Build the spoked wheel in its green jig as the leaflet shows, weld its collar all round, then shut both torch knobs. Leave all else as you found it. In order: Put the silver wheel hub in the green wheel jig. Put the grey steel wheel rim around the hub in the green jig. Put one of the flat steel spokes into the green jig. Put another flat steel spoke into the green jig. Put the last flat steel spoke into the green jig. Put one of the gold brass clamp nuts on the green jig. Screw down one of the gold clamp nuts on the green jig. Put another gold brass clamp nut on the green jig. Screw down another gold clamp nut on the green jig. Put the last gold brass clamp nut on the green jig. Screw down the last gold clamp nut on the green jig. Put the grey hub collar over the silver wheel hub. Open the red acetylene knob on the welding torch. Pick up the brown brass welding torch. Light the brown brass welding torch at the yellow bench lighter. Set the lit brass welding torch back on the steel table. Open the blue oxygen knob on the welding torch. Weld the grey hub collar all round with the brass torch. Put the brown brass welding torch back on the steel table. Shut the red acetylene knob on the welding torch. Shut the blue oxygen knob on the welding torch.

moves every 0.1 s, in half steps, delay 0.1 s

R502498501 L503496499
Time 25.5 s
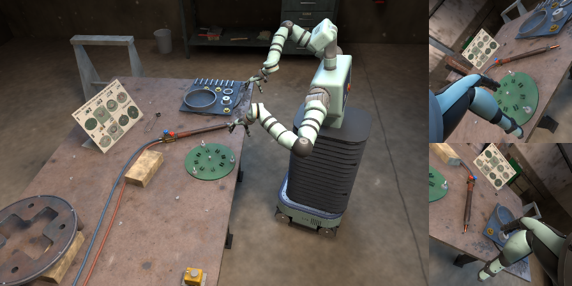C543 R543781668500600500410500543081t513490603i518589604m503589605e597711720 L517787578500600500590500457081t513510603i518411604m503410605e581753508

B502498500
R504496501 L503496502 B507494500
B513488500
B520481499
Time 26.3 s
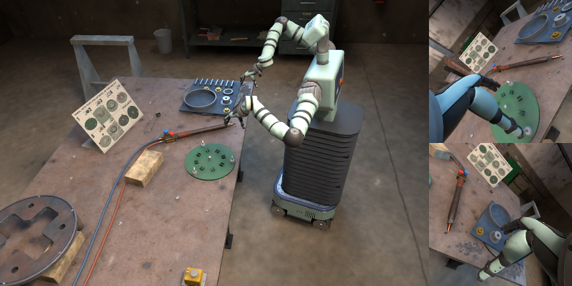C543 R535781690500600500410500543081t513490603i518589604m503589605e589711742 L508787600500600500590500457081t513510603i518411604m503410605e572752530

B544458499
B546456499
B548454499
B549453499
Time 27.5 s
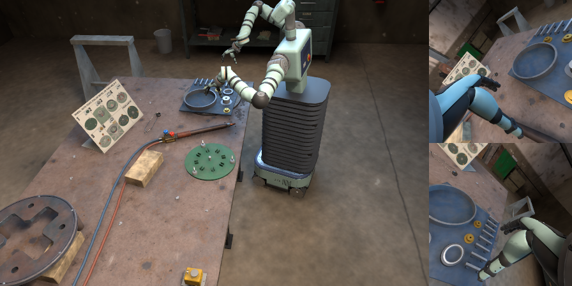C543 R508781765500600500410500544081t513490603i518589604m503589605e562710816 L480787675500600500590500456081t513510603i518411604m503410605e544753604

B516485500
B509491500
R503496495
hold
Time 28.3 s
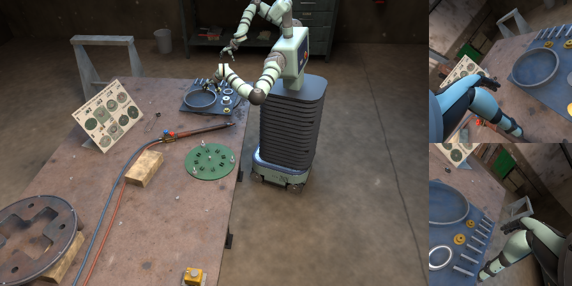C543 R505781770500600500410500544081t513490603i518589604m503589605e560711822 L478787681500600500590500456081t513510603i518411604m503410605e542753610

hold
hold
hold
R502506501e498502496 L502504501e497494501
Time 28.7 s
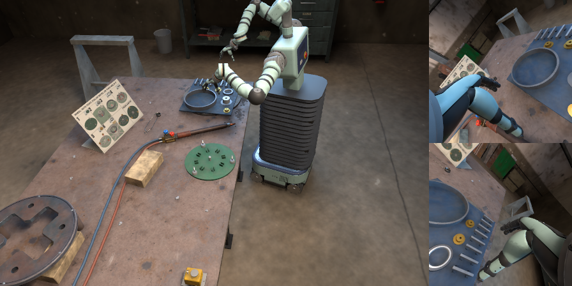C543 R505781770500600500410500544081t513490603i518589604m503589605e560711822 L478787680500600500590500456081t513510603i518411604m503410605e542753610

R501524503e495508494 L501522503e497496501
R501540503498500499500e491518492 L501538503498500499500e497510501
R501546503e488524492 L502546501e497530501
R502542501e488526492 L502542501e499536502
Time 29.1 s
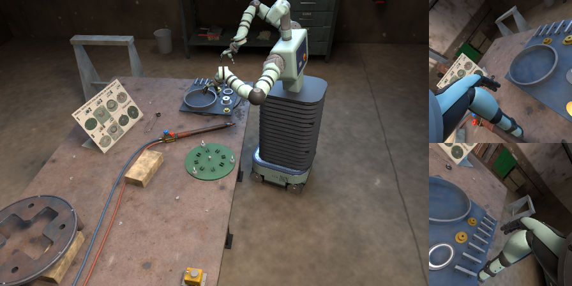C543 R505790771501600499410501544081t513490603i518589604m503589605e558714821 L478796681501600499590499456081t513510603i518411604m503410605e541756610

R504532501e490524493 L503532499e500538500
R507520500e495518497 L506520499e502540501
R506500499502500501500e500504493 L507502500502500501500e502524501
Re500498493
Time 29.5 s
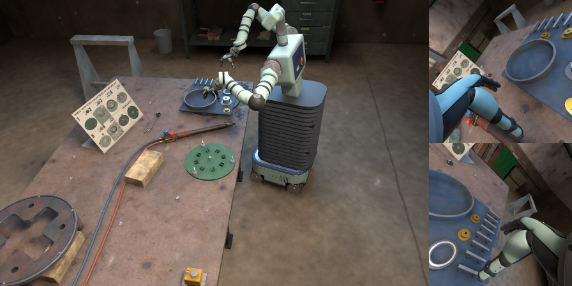C543 R505795770500600500410500544081t513490603i518589604m503589605e557717820 L478801681501600500590500456081t513510603i518411604m503410605e542763610

hold
hold
hold
L510504521499514502500t500498501i500502501m500503500
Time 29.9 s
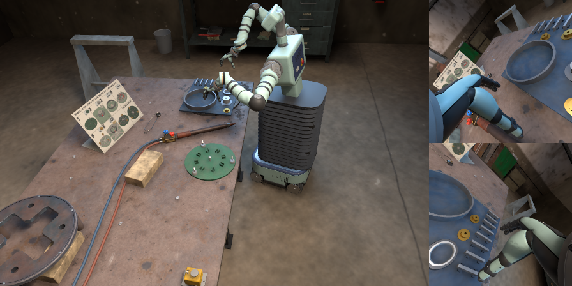C543 R505795770500600500410500544081t513490603i518589604m503589605e557717819 L479801680500600500590500456081t513510603i518411604m503410605e542763610

L521512541499528502500t500495501i500505501m500505500
L526516547500534500500m500505500
L528516548500536500500t500494500i500506500m500505500
L528514548500536500500t500495500i500505500m500505500
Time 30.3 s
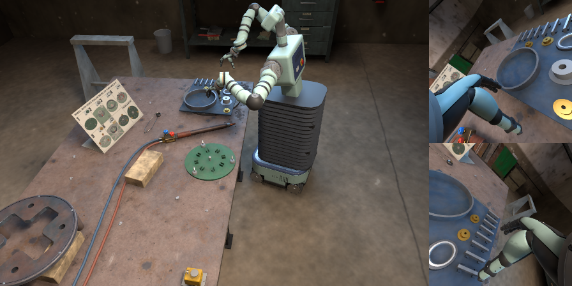C543 R505795770500600500410500544081t513490603i518589604m503589605e557717819 L483805690500600499576500435076t513505604i518417605m504416605e538762611

L526514547503534499500t500496501i500502500m500501500
L526514547503534499500t500486501i500508501m500505500
L528514548500536500500t500497500i500502500m500501500
L528516548500536500500t500490500i500506500m500504500
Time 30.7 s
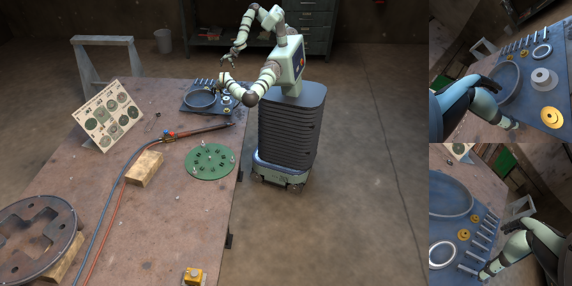C543 R505795770500600500410500544081t513490603i518589604m503589605e557717819 L489809701500600499556500417061t513495605i518424606m504420605e532756615

L527516550501534498500t500506499i500497499m500501500e458458527
L525514546502534501500m500501500e458490530
L526514544502534501500i500496500m500499500e462546517
L526514547501534498500
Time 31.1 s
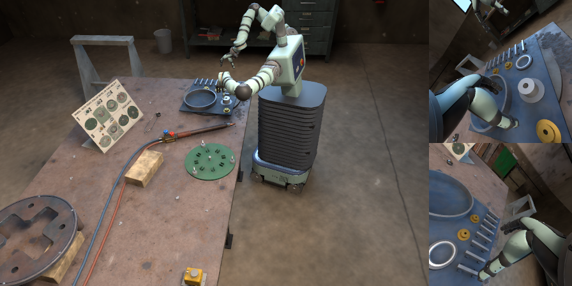C543 R505795770501600500410500544081t513490603i518589604m503589605e557717819 L494813711499600500533500406066t513500605i518421605m504421605e523755620

L526512547501534498500
L523512540500530500500
L520510535502524501500
L517508528502514501500
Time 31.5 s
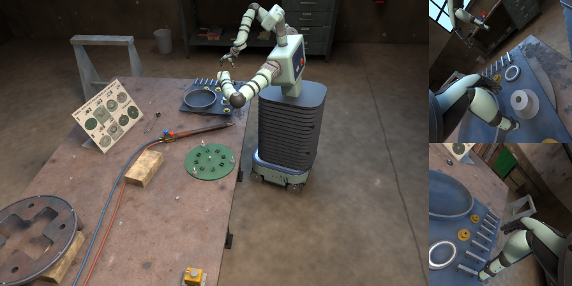C543 R505795770500600500410500544081t513490603i518589604m503589605e557716819 L498816720499600500510500401068t513501604i518420605m504420605e516770626

L514504522500506500500
L509500511
hold
hold
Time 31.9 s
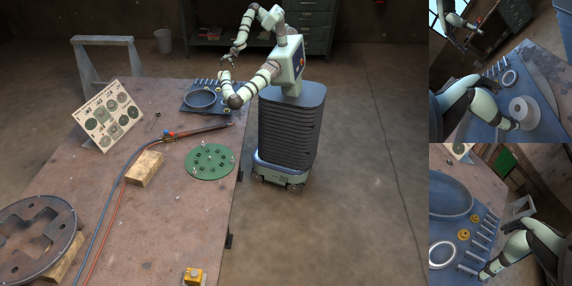C543 R505795770500600500410500544081t513490603i518589604m503589605e557716819 L500817723500600500508500400068t513501604i518420605m504420605e514773628

L502496501
L502502501
L503524499
L503546499
L503554499500500500500
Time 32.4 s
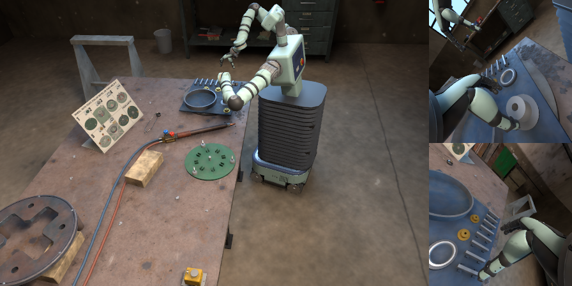C543 R505795770500600500410500544081t513490603i518589604m503589605e557716819 L500823723500600500508500400068t513501604i518420605m504420605e515777628

L503548499
L503538499
L503528499
L504514501
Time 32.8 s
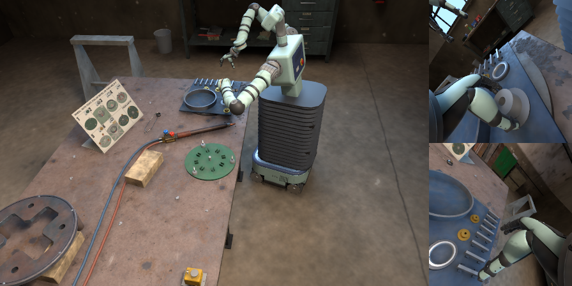C543 R505795770500600500410500544081t513490603i518589604m503589605e557716819 L500833722500600500508500400068t513501604i518420605m504420605e517783628

L504502501
hold
Lt500497500i500502500m500503500
Lt500494500i500504500m500505500
Li500504500m500505500
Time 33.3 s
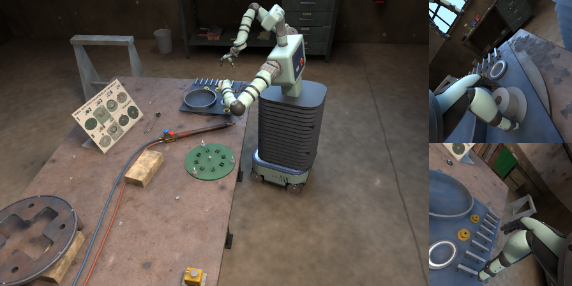C543 R505795770500600500410500544081t513490603i518589604m503589605e557716819 L500833722500600500508500400061t513497604i518423605m504424605e517784628

Lt500494500i500504500m500505500
Lt500495500i500504500m500505500
Lt500495500i500504500m500505500
Lt500495500i500505500m500505500
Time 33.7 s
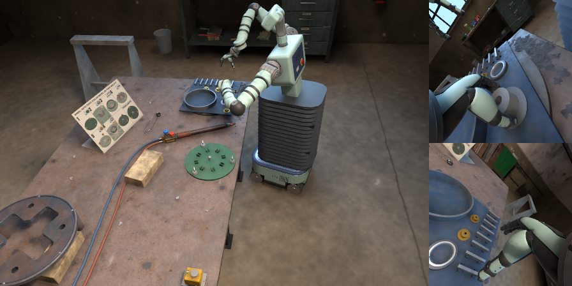C543 R505795770501600500410500544081t513490603i518589604m503589605e557716819 L500833722500600500508500400052t513492604i518427605m504429605e517784628

Lt500495500i500505500m500505500
Lt500495500i500505500m500505500
Lt500501500i500505500m500505500
Lt500501500i500501500m500501500
Lt500487499i500507499m500504499
L503496499t502473495i500515498m500508498
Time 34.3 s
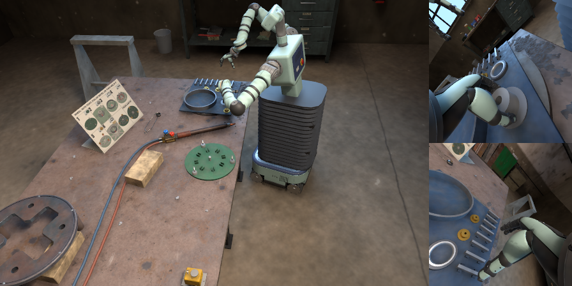C543 R505795770501600500410500544081t513490603i518589604m503589605e557716819 L500833723500600500508500400045t513490604i518432605m504433605e517784628

L503484499t503465490i499521495m500511497
L502468501m500511497
L502454501t503466489i499524494m500514496
L503444502
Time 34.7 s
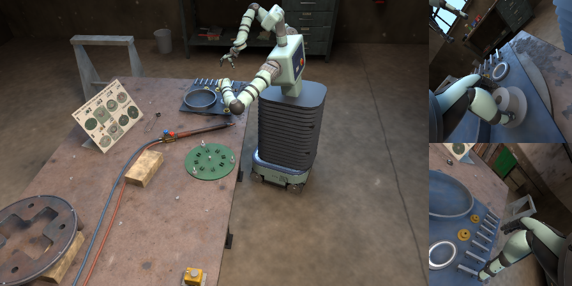C543 R505795770501600500410500544081t513490603i518589604m503589605e557716819 L500828722500600500508500400041t513487605i517433605m503433605e516780628

L503448502
L503456499
L503464499
L502470501e496496502
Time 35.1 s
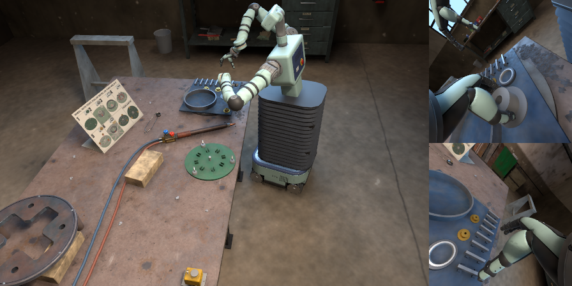C543 R505795770501600500410500544081t513490603i518589604m503589605e557716819 L500819722500600500508500400041t513487605i518433605m503434605e515773627

Le497506505
L502490501
hold
L504494501
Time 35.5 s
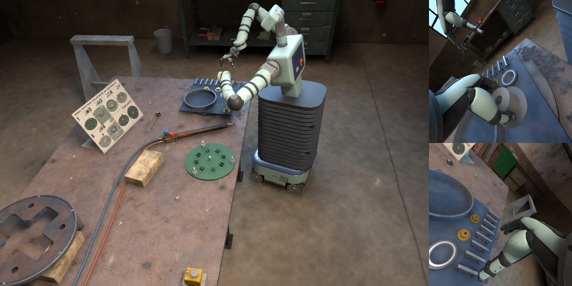C543 R505795770501600500410500544081t513490603i518589604m503589605e557717819 L500818722500600500508500400041t513487605i518433605m503434605e514773628

L502494497
L490492476500496500500
L475492452500492500500
L466492429500488500500
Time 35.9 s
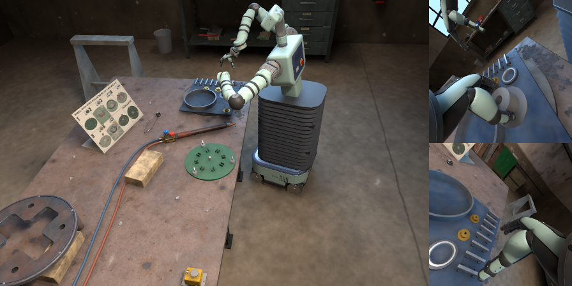C543 R505795770501600500410500544081t513490603i518589604m503589605e557717819 L497818717500600500511500401041t513487605i518433605m503434605e518768623

L458494413500486500500
L454494408500486500500e548424475
L452494407499486502500e547470477
L452494407497486501500
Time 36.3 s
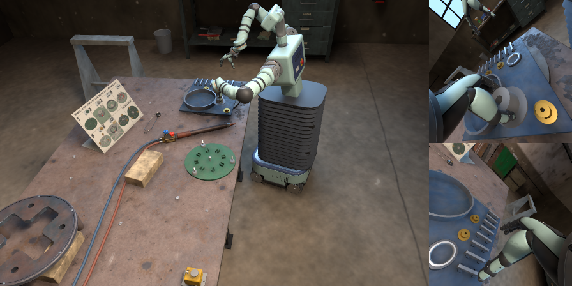C543 R505795770501600500410500544081t513490603i518589604m503589605e557717819 L485818694500600501523501403041t513487605i518433605m502434605e530755616

L454494404497484501500
L459492400497484501500
L465492399498484499500
L469494399498484499500
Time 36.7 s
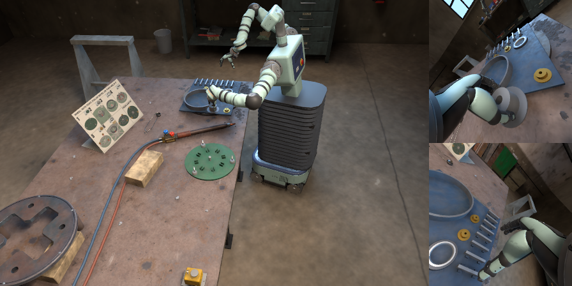C543 R505795770501600500410500544081t513490603i518589604m503589605e557717819 L475817672501600501534501406041t513487605i518433605m502434605e540763610

L472494399497484501500
L476494397497486501500
L482496396498486499500e522510493
L483496397500484500500e515506496
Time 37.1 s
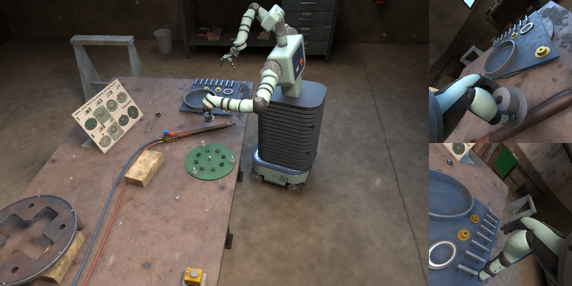C543 R505795770501600500410500544081t513490603i518589604m503589605e557717819 L470817652501600501543501410041t513487605i518433605m502434605e547767608

L483494394497484501500
L485494393497484501500
L492496395498484499500
L499496395498484499500t501466489m502513497
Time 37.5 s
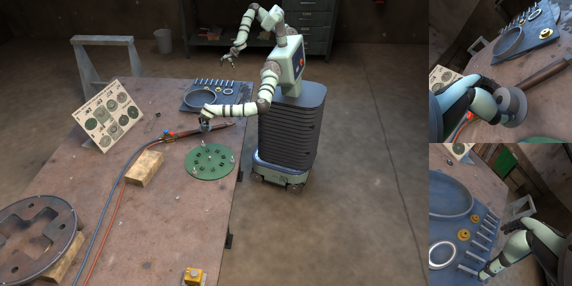C543 R505795770501600500410500544081t513490603i518589604m503589605e557717819 L466817628500600501554501416041t513487605i518433605m502434605e549769608

L506494395498486499500
L515494396498486499500
L521496398498484499500
L524498405498486499500
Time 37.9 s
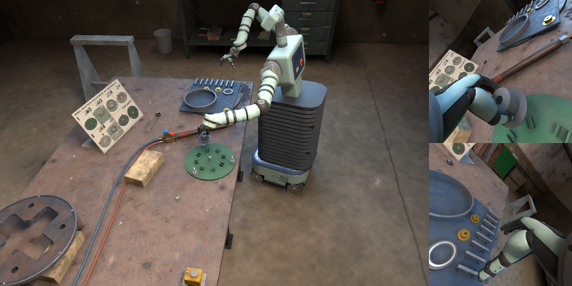C543 R505795770501600500410500544081t513490603i518589604m503589605e558717820 L467817604501600501563500422041t511487605i519433605m504433606e548770608

L525500418498488499500t505467489
L523506434498490499500e480518508
L517512451498492499500e478520511
L511518469498494499500e479514510
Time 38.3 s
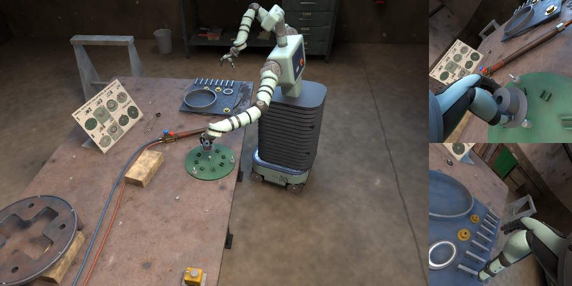C543 R505795770500600500410500544081t513490603i518589604m503589605e558717819 L471820588500600501569500427041t512487605i519433605m504434606e545773610

L510520482498496499500e484514509
L509518494e489510505
L506514502
L505506503
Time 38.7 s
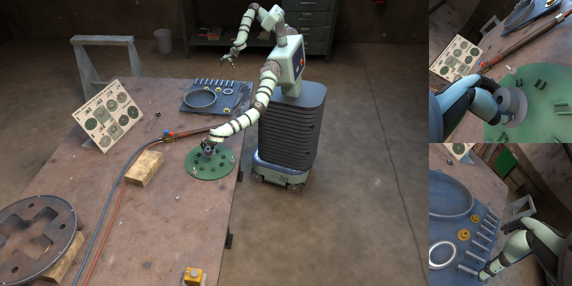C543 R505795770501600500410500544081t513490603i518589604m503589605e557717820 L472825585501600500570500429041t512487605i519433605m504434606e543775610

hold
hold
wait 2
Lt505466489i498524494
L504488505
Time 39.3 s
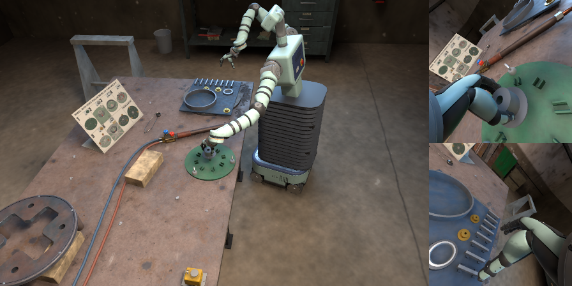C543 R505795770501600500410500544081t513490603i518589604m503589605e558717820 L472826585501600500570499429041t512487605i518433605m504434606e543775611

L505486506
L507488504
hold
hold
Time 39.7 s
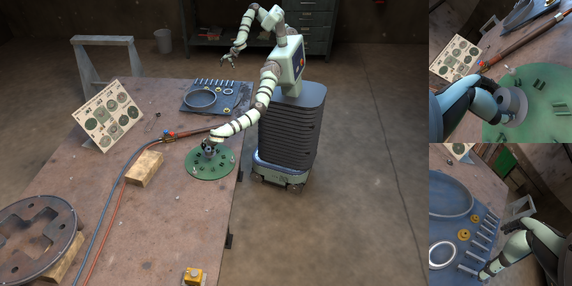C543 R505795770501600500410500544081t513490603i518589604m503589605e558717819 L472825586501600500570499429041t514487605i518433605m504434606e544775610

L506502499
L507514493
L506518495
L504518498
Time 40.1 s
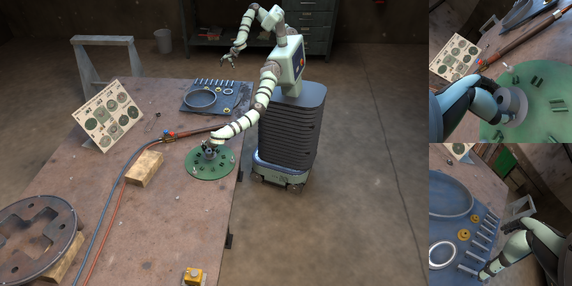C543 R505795770501600500410500544081t513490603i518589604m503589605e557717819 L473829584501600500570500429041t514487605i518433605m504434606e543777611

L504520501
L505520503
L505518503
L505514503
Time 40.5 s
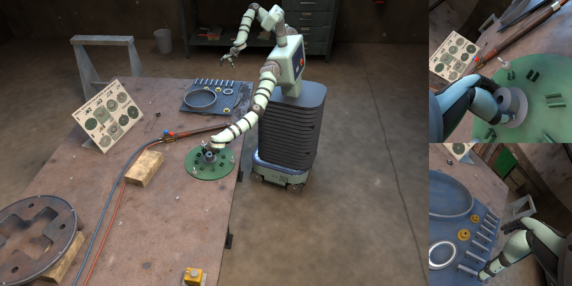C543 R505795770501600500410500544081t513490603i518589604m503589605e558717820 L473835584501600500570500429041t514487605i517433605m503434606e541780613

L505504503
L505496503
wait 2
Rt500505501i500495501m500494500 L505494503t501482496i499512498m501507498
R503494502t500511501i500489501m500489500 Lt501500500i500501500m500501500
